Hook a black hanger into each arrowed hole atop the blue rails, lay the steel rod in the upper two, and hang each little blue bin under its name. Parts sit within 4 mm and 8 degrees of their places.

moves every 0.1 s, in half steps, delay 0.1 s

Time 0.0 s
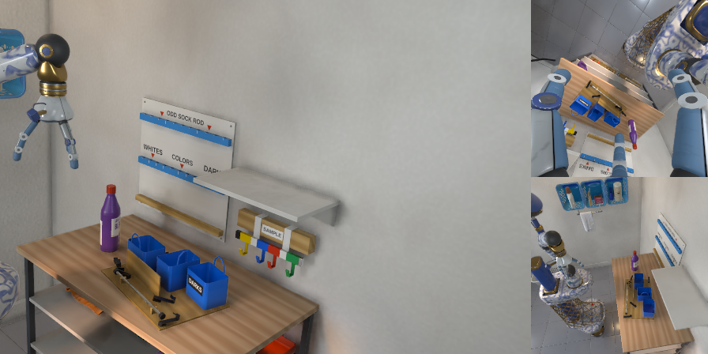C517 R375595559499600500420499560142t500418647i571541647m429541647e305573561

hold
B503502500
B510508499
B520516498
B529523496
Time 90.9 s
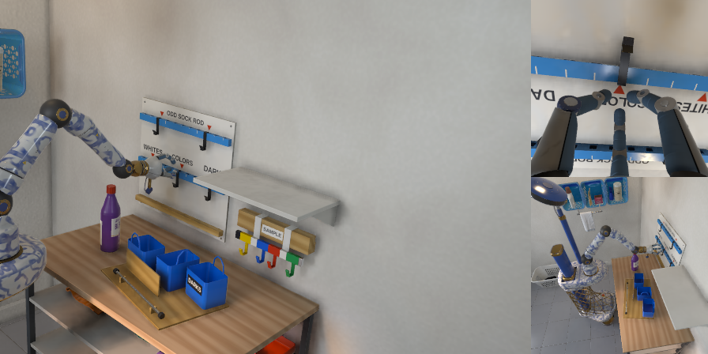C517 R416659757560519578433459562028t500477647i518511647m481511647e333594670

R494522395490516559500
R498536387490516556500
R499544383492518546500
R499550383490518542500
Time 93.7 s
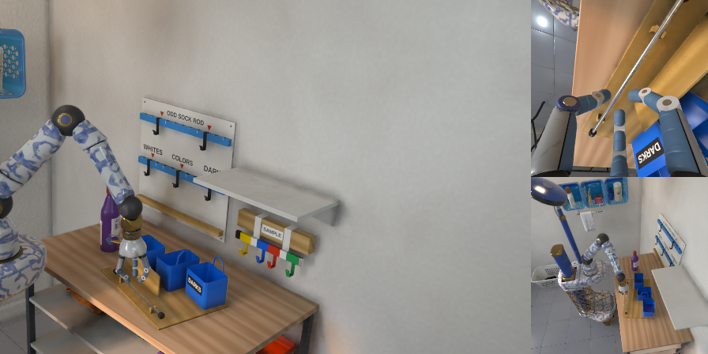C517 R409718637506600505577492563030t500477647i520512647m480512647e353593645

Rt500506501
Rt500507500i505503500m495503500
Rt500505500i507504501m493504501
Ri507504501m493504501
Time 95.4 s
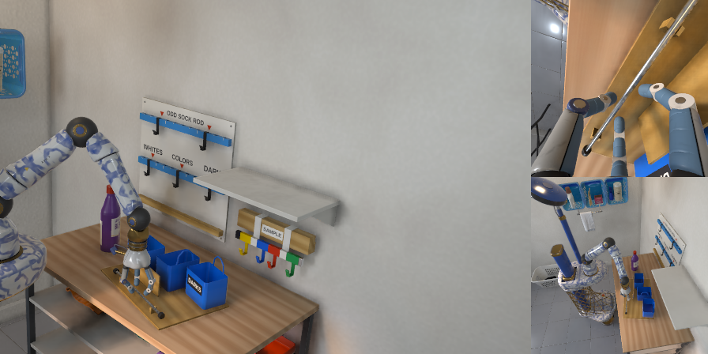C517 R410730638499600500577501563045t500487647i534520647m466519647e360603653

R494514497
R497508497
R499502499
hold
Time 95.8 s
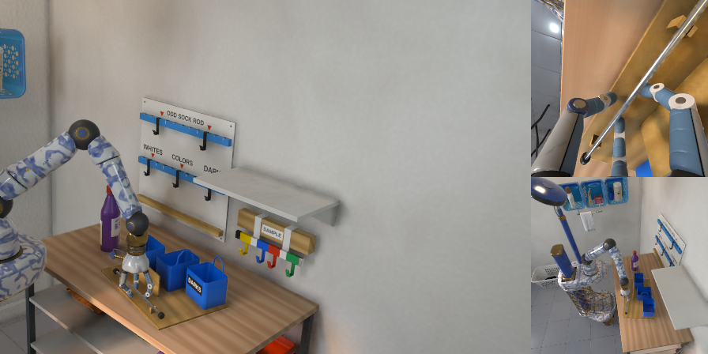C517 R409733637499600500577501563045t500487647i534520647m466520647e362605653

hold
Rt500512496i500499500
Rt500519491
Ri501498499m500499499
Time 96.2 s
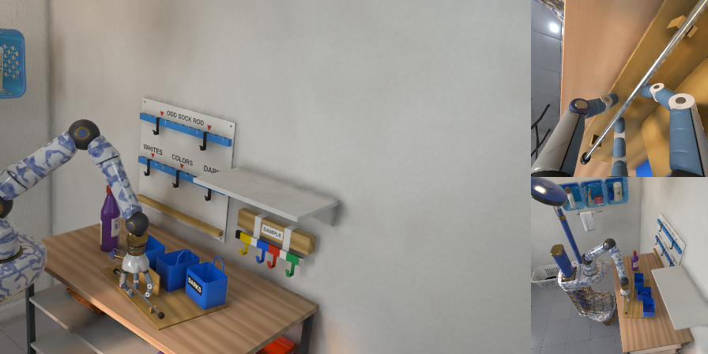C517 R409733637499600500577501563041t500493645i534520647m466520647e362605653

Rt500509494
Rt500510493i501496500m500498499
Rt500512492m500497500
Rt500514490i500494500m500495500
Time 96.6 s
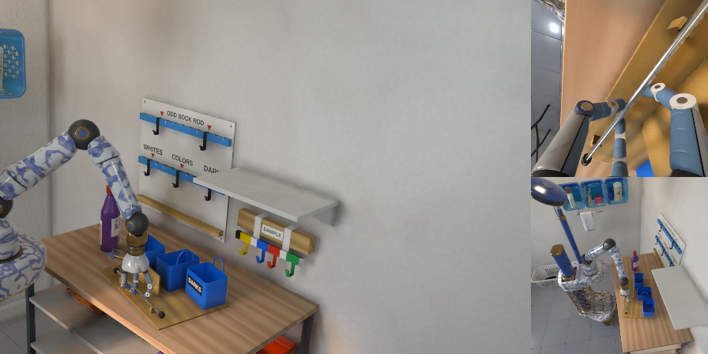C517 R409733637499600500577501563039t500502640i535521646m466521646e362605652

Rt500516486i499493500m500493500
Rt500513489i499491500m500491500
hold
hold
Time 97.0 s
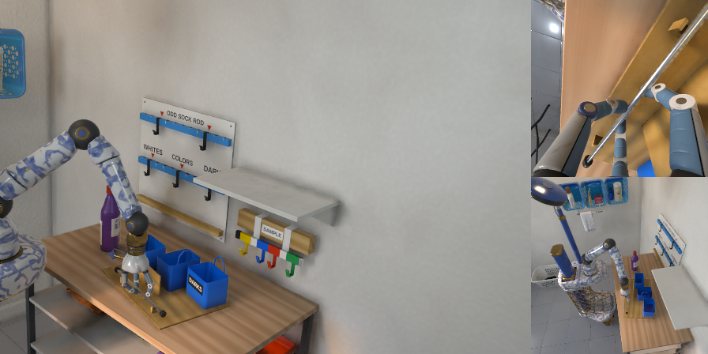C517 R409733637499600500577500563043t500505638i535522647m465522647e362605652

R500482500
R498460504501500499500
R491442517509498495500
R484430529514496489500e449436466
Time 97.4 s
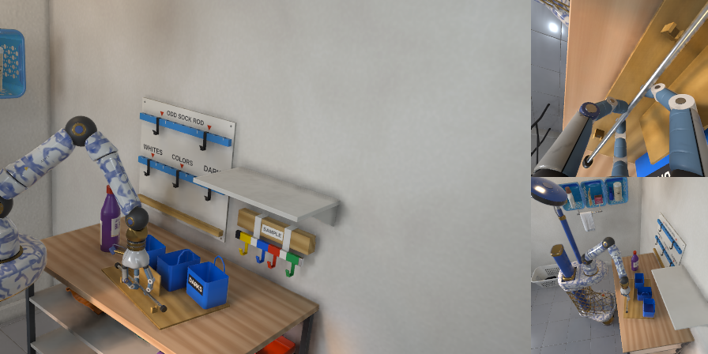C517 R409727638501600501577499563043t500505638i535522648m465522647e360602653

R483416549519494485500
R485406566520494484500
R491406583519496485500
R496410592517496486500
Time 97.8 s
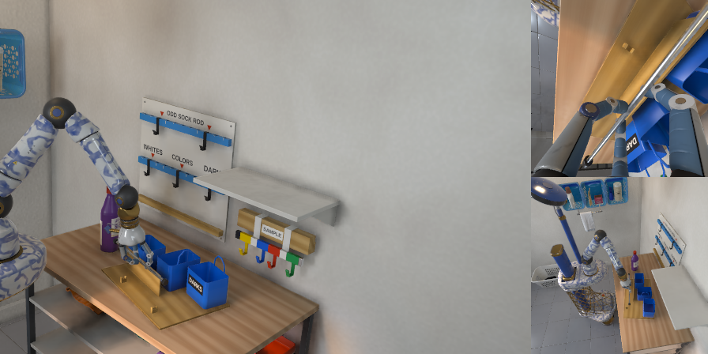C517 R406709650512598515574481565043t500506638i535522648m465523647e346588646

R499414595516496488500
R500414596516496488500
R500414596515496486500
R500416596513496488500
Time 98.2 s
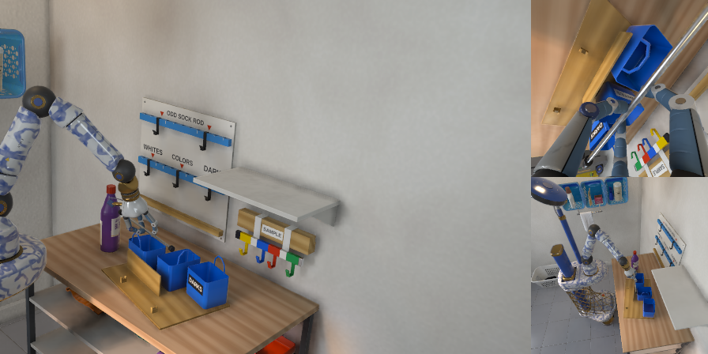C517 R407690671521594526569467564043t500506638i535523648m465523647e331580644

R500416596514496489500
R501416598516496488500e474490487
R501416598515496486500
R503418596515496486500
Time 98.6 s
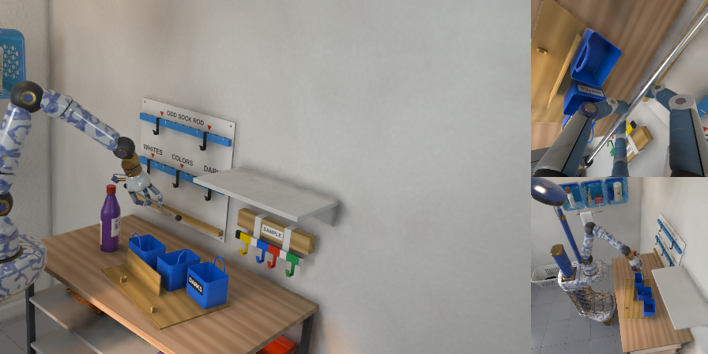C517 R407671693529589536564454562043t500506638i535523648m465523647e323577643

R501420600515496486500
R504422601515496486500e481504529
R504422601515496486500e476510547
R504422603515496486500e476514556
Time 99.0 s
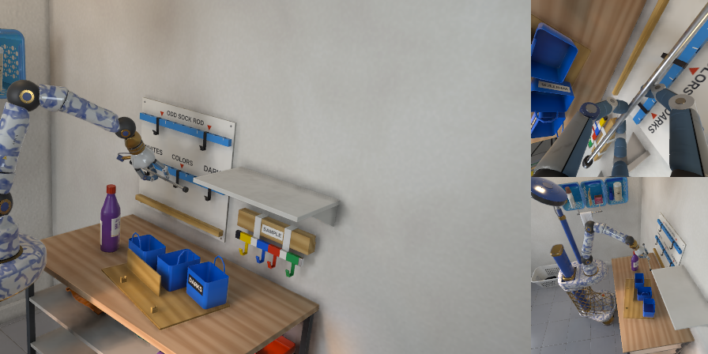C517 R409654714536582545557443559043t500506637i535523648m465523647e319577646

R506422602515496486500e479518556
R507424601516496485500e484522556
R508432602517496484500
R513442601518496481500
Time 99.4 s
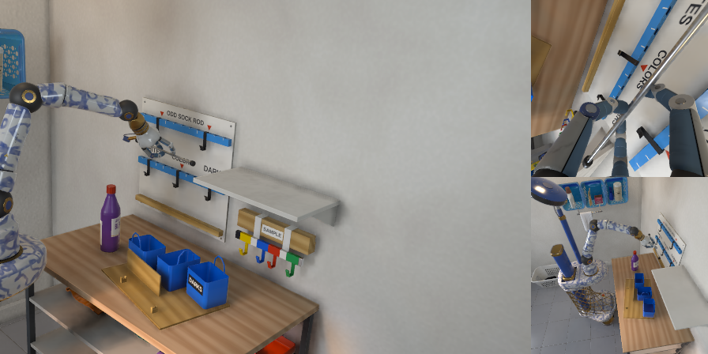C517 R410637737543573554549431554043t500506637i535523648m465523647e315581658

R519458587518498481500
R518472571516498485500
R514482550512498489500
R509488530509498492500
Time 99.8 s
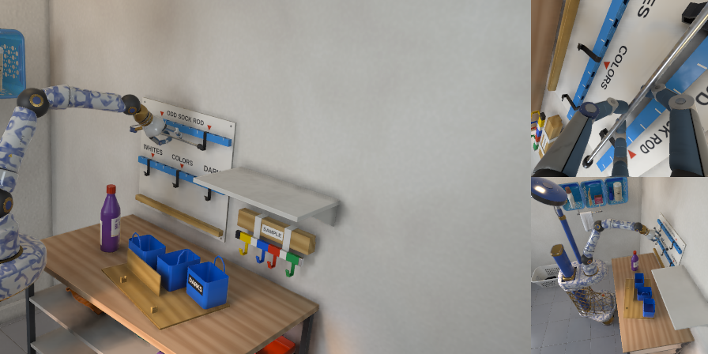C517 R414629755550561562539421547044t500506637i535523648m465523647e317587667

R504494513
R503498503
hold
R501500499501500499500
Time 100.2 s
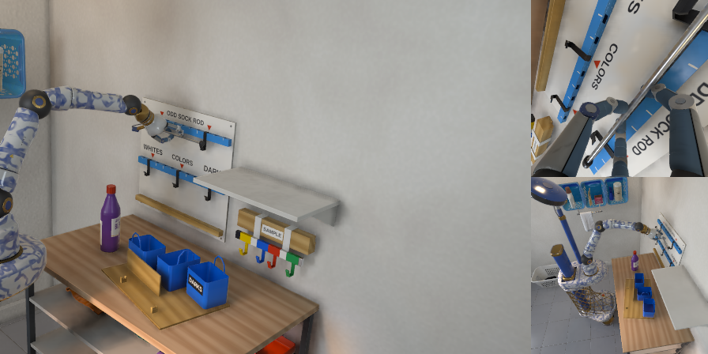C517 R415628758551558564537419545043t500506637i535523648m465523647e318588669

hold
hold
hold
R508502509
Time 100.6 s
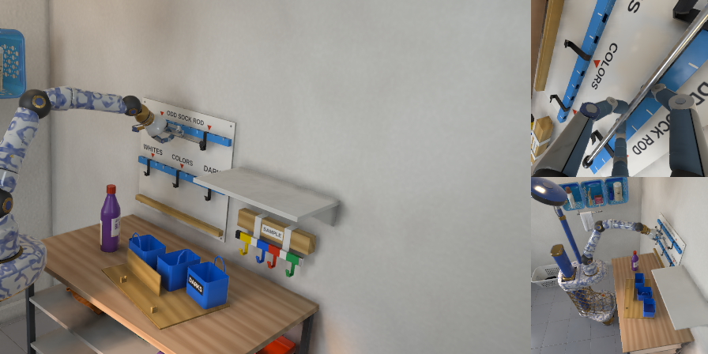C517 R415628758551558564536418545043t500506637i535523648m465523647e318588669

R515504519
R518510522
R515512516501498501500
R510512510
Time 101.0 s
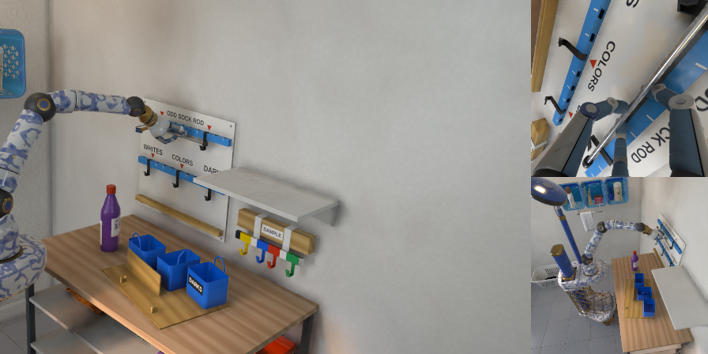C517 R418629762551558564536418545044t500506637i535523648m465523647e320591672

R507512507
R504516507
R503518506
R503518503
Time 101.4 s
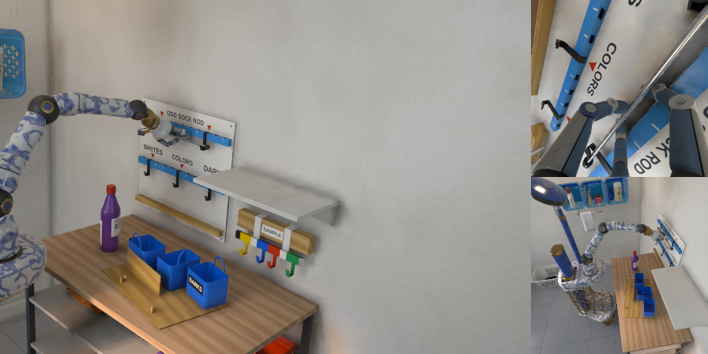C517 R419632763550558565536418545044t500506637i535523648m465523647e323593674

R501516501
hold
hold
hold
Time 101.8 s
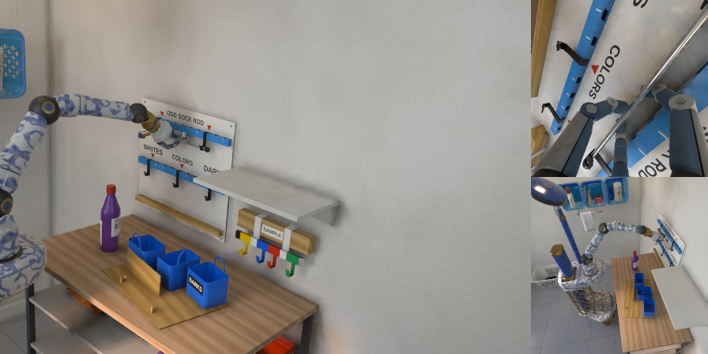C517 R420635764550557565536418545044t500506637i535523648m465523647e323593674

hold
R501502499
hold
R500502500
R500502500
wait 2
Rt500478514i499493498m501493499
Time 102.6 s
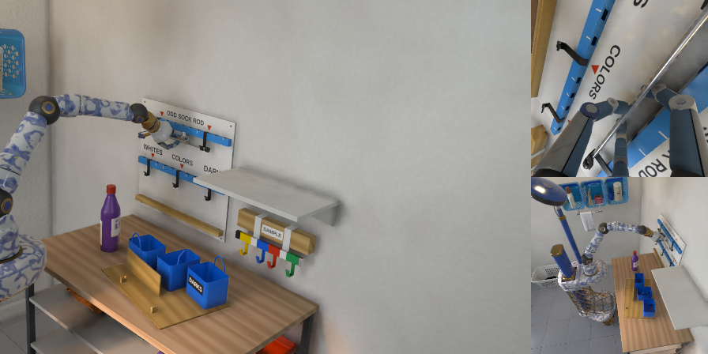C517 R420635764550557565536418545044t500507637i535523648m465523647e323593674

Rt500477512i499490497m502490498
Rt500480509i500489497m502487497
Rt500483504i499489497m502488497
Rt500491502i499489498
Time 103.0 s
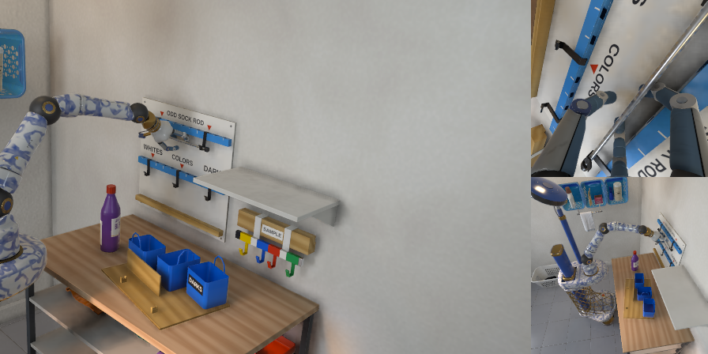C517 R420634764550557565536418544046t500485649i535519646m466519646e323593674

Rt500495501i498490499m501491499
Ri498492500m500493501
hold
hold
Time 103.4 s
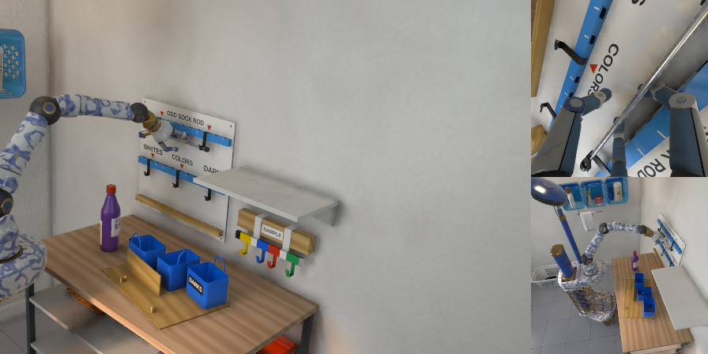C517 R420634764550557565536418544051t500478650i534518646m466518646e323594675

hold
R486496483
R475484468
R463476452i500499500m501500499e470458454
R455474441500500500500i499496498m502497497e466454444
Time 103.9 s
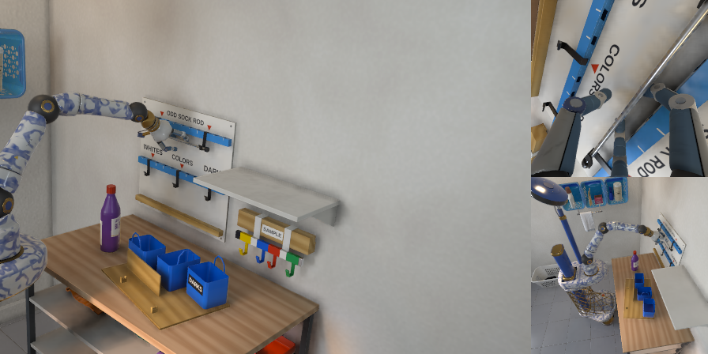C517 R419633763550558564536418545054t500478650i535522648m465522648e321592673

R460480449i498492498m501493497e470462451
R481490474t500503499i499498499m501497499
R492496488t500505498i500501501m500500501
Rt500505497m500502501
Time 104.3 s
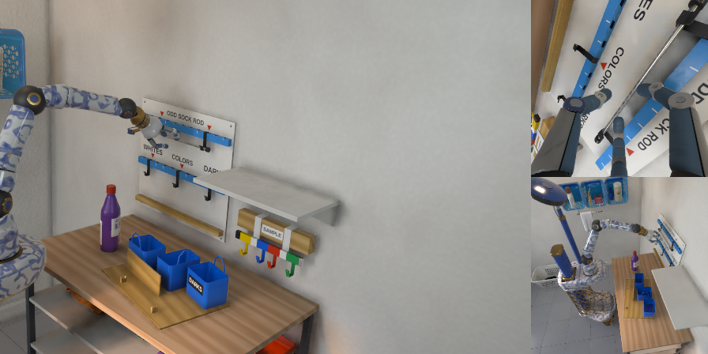C517 R412629753551557564536418545049t500478650i534517646m466518645e316584663

Rt500504498
Ri500501500
hold
hold
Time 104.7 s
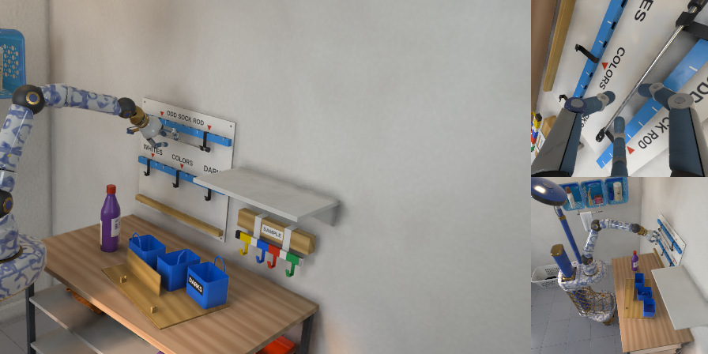C517 R411629753550558564536418545046t500484647i534519647m467519646e315584663

R500500500
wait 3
R501496501501500499500
R506492503506498497500
R510488505510496496500
R514484503513496493500e510498490
R520478501516498491500e509496489
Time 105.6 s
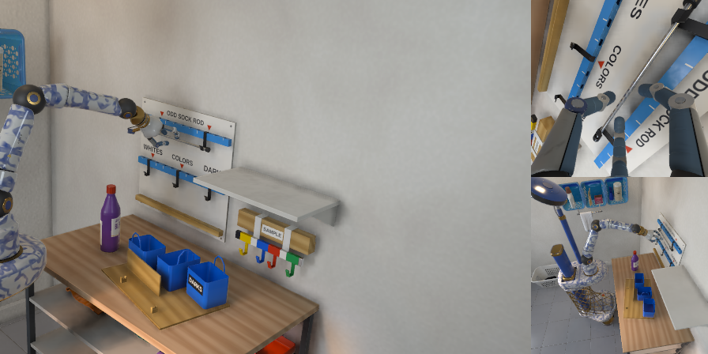C517 R412627753551554567534416542046t500484647i534520647m467519646e317583661

R527474494519502488500e513494482
R534470484517506486500
R542470474516512485500
R546476462515516486500
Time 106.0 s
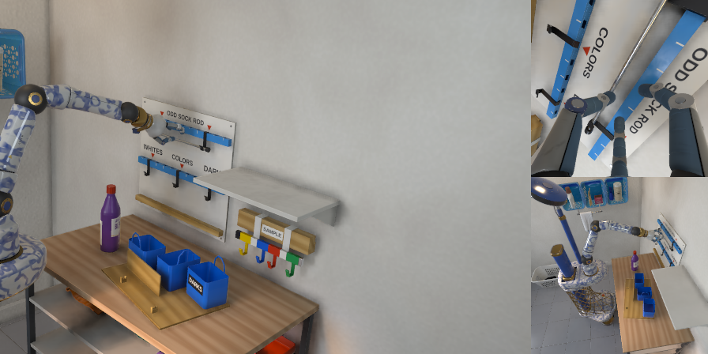C517 R418622752556541572527409531046t500484647i534520647m467519646e319582658

R551484446509522489500
R549496435502526493500e511490471
R540512429494528497500e512490466
R531526422487526504500e509490466
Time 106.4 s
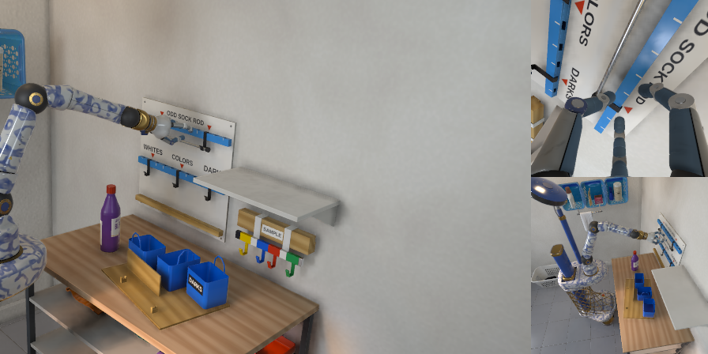C517 R429618741569532565524405521046t500484647i534520647m467519646e322580652

R515542425481522512500e505490468
R496554432478516518500e502490470
R478560441478508523500e499492470
R462560454478500526500e498492472
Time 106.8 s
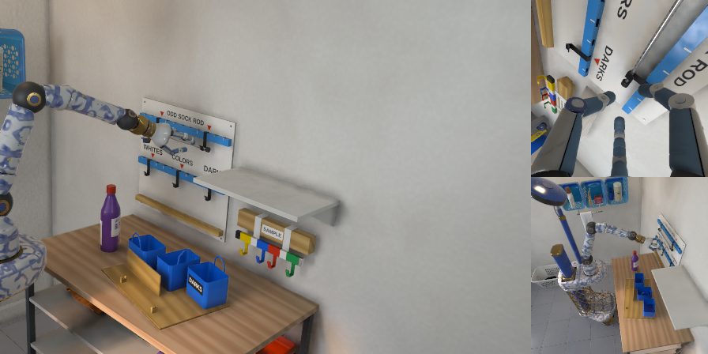C517 R432627724576544548534410528046t500484647i534520647m467519646e323578645

R450558467479494528500e497492473
R443550480484488529500e498494477
R438542490488484528500e495496480
R438532498491480525500
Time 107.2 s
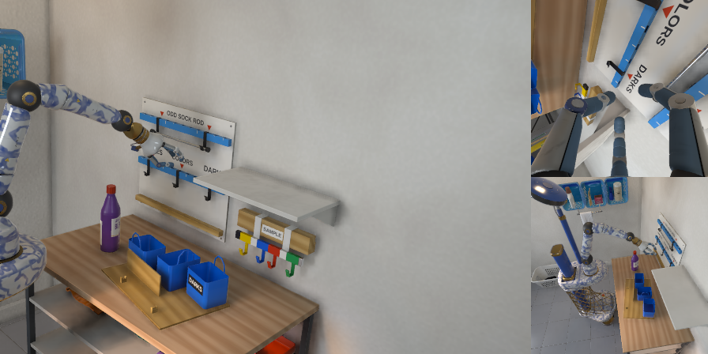C517 R422640717563564543550424541046t500484647i534520647m466519646e322576639

R445522503494480520500
R455516504497484517500
R464510506498486513500
R476504506500490508500
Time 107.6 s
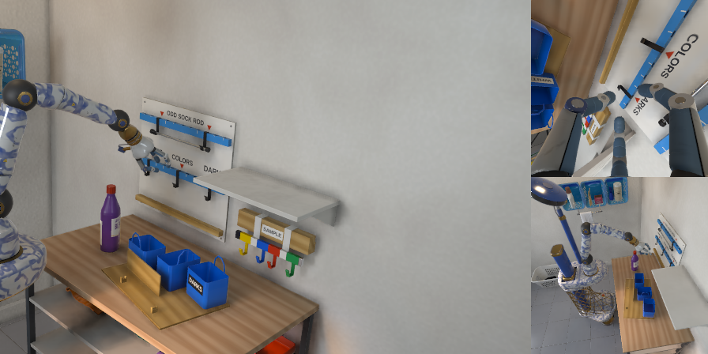C517 R409646717546575548555434551046t500484647i534520647m466519646e321575636

hold
R497500500
R500500500
hold
hold
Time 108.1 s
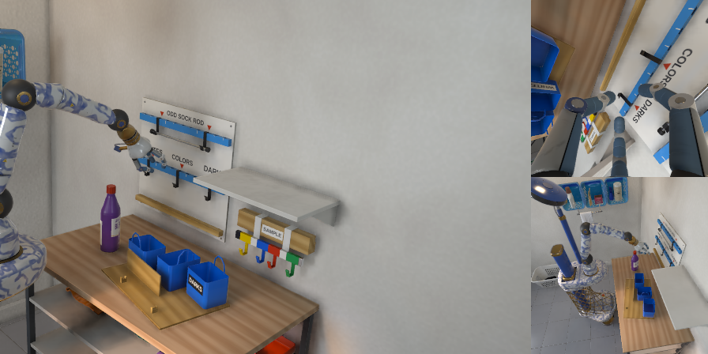C517 R406647718541576550555436554046t500484647i534520647m466519646e320575635

R512510483499500501500t500488499i490494500m510494500
R525522465496502504500
R541536445493504507500
R552548429491504508500t500497500
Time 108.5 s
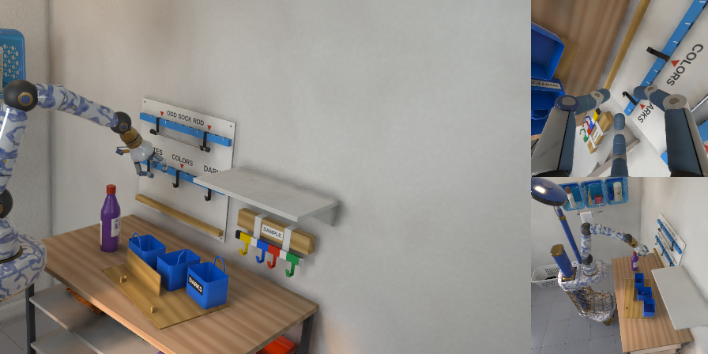C517 R409650713540578548556438554041t500474646i526515647m474515646e322576635

R560558418490504510500
R563560413490506510500
R565560411488506511500
R565560411488506511500
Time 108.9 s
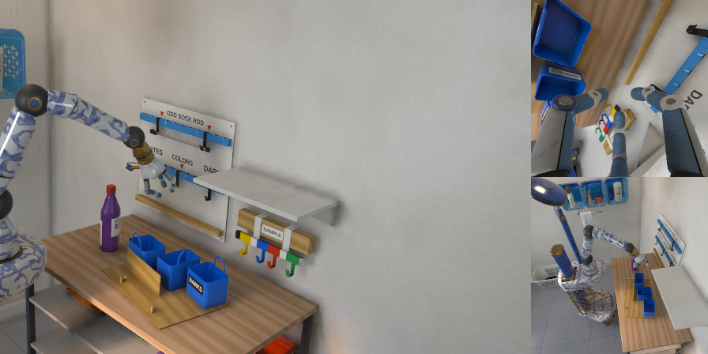C517 R422662695536584541563446556039t500473646i524514647m476513646e330578634

R565562411488506511500
R563560410488506508500
R563560410488506508500
R565560411488506508500
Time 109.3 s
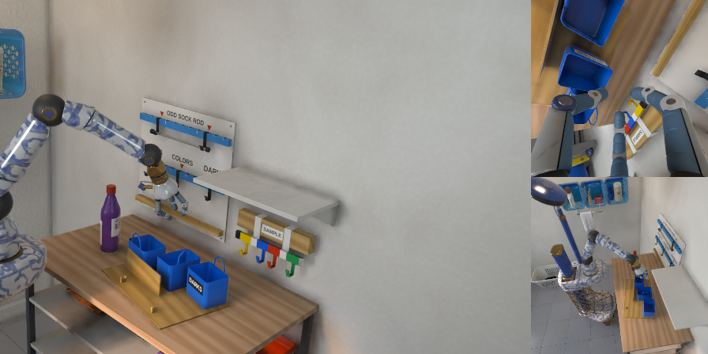C517 R435676675530590532569456558039t500473646i524514647m476513646e343584633

R565562411487508510500
R563560413487508510500
R562558414488506508500
R559556420490506507500
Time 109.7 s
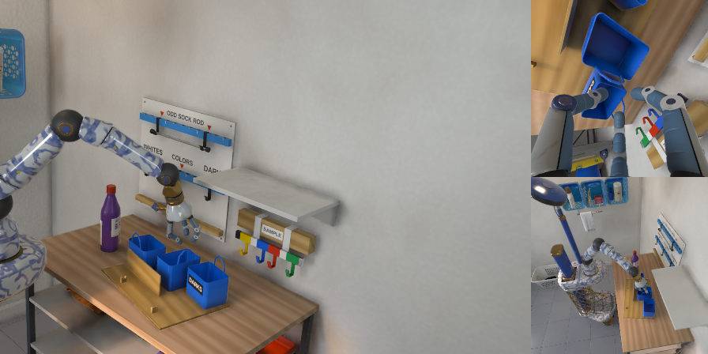C517 R448689656525594523574466558039t500473646i524514647m476513646e358593631

R550548431491506505500
R540538446493504504500
R528526463494502503500
R518516475496502501500
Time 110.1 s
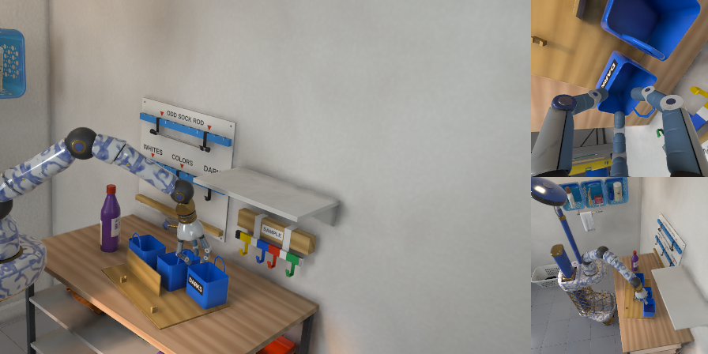C517 R458699642520596517578473557039t500473646i524514647m476513646e369605628

R507506487
hold
hold
hold
hold
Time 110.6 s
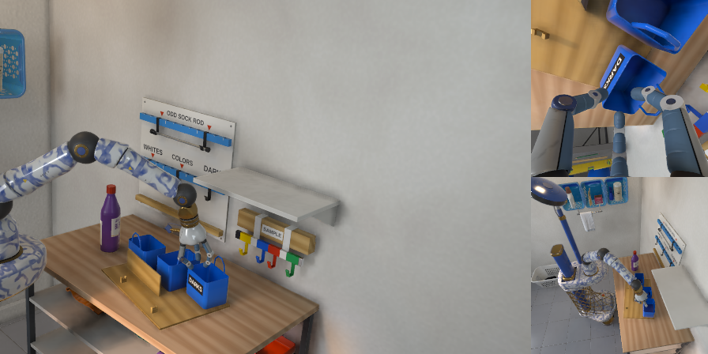C517 R460700639520597516578474557039t500473646i524514647m476513646e372608627

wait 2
R501520504t500505500i496498500m504498500
R501542507
R500552506500498503500t500505500i495497500
R497552503t500505500i495497500m504498500
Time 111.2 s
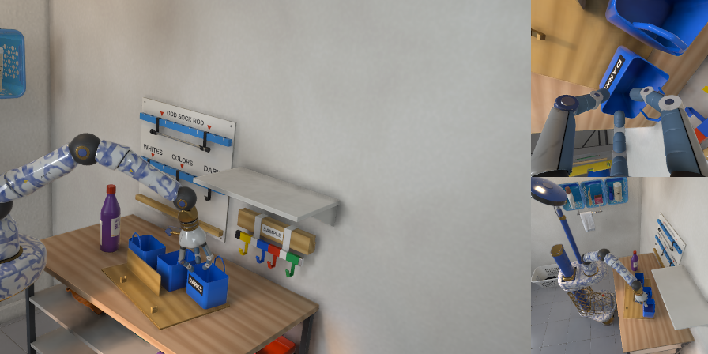C517 R460705640520597516578474557033t500476647i522512647m479512646e373610628

R497542500t500505500i495497500m504498500
R497530500t500505500i495497500
R500514500t500505500i495497500m504498500
R500506500t500505500i495497500m504498500
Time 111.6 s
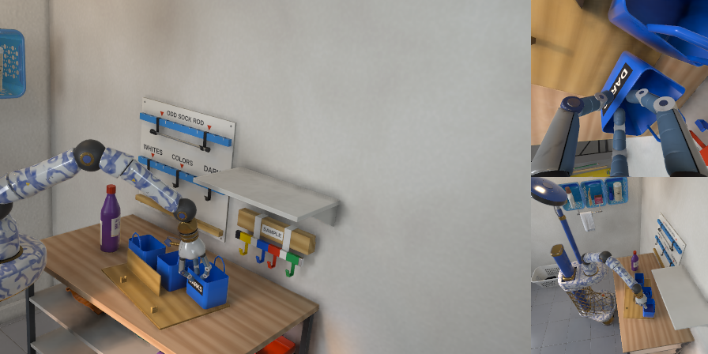C517 R459714640519597516578475558021t500482647i516509647m483510646e376614628

Rt500505500i495497500m504498500
Rt500505500i495497500m504498500
Rt500505500i495497499m504497500
Rt500505500i494497499m504497500
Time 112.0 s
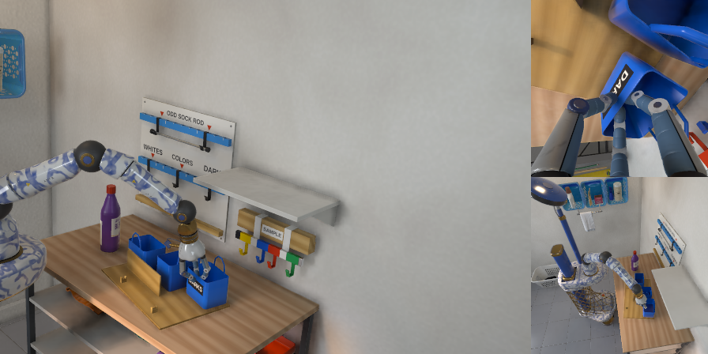C517 R459715640519597516578475558010t500488647i511506647m487508646e376614628

Rt500499500i498499499m504497500
Rm505497499
Rt500499499m506496499
Rm506496499
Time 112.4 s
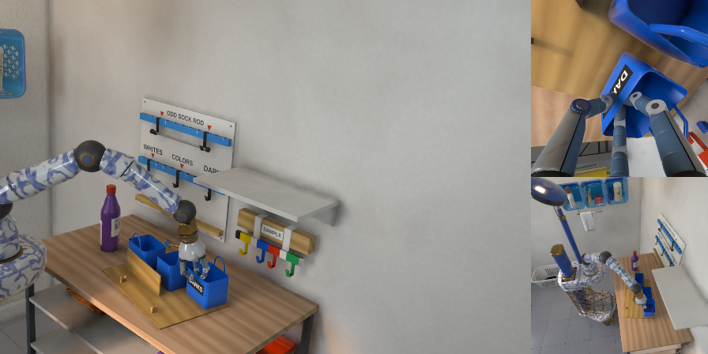C517 R459714640519597516578475558007t500488647i509506647m490506647e376614628

Rt500501499m504497499
Rt500506497i493495496m507496495
Rt500511495i487492492m512493491
Rt500514493i484490489m516490488
R500496500m515491489
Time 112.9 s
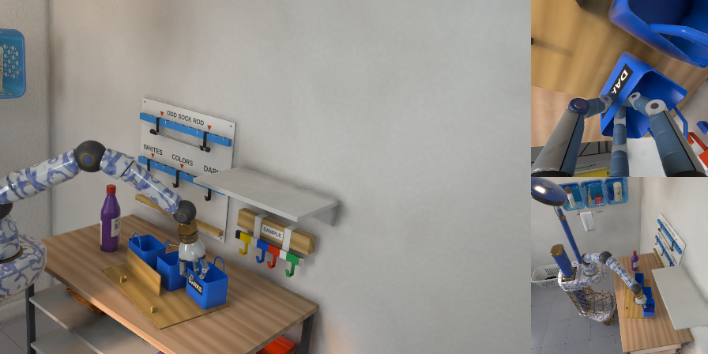C517 R459715640519597516578475558002t500489646i507504646m494504646e376614628

R500480500
R500462500
R504448496
R509438492
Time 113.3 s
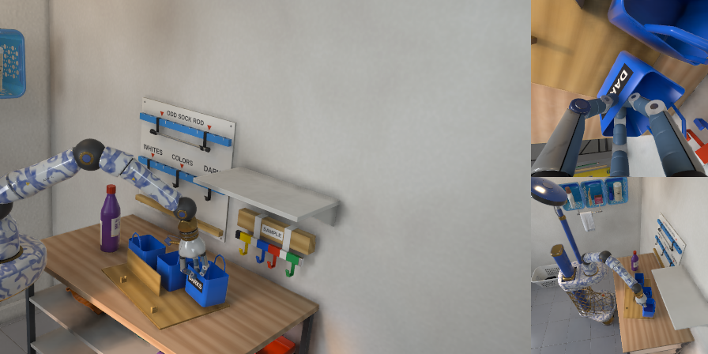C517 R459711640519597516578475558000t500490646i506505646m494504646e375612628

R513428488
R515418486
R505414487500502500500
R489410488
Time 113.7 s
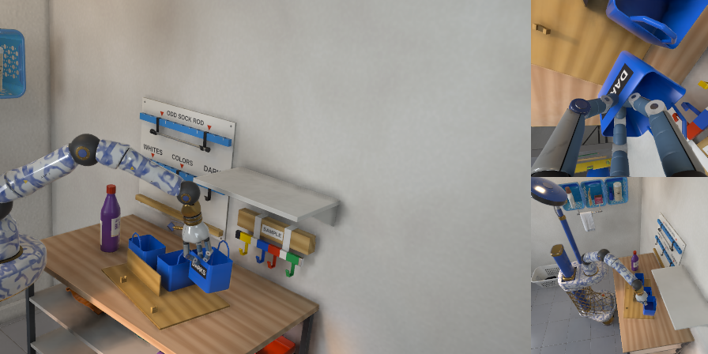C517 R462696638519597516578475558000t500490646i506505646m494504646e372609627

R463406493501502499500
R439406497
R416420510500498500500
R403440528499494501500
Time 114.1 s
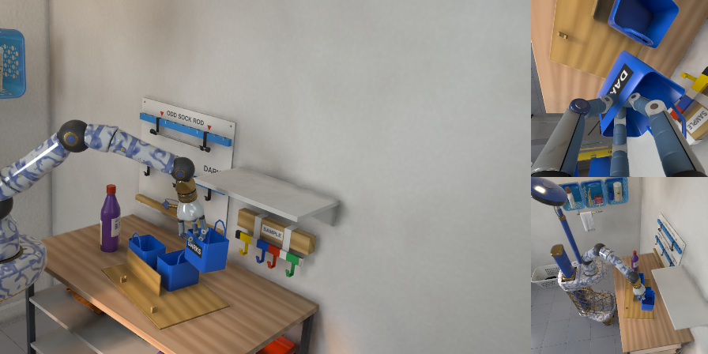C517 R455676636520597516579474556000t500490646i506505646m494504646e363597626

R400466551499490501500
R405486568501488501500
R420504587501486501500
R440514603500484503500
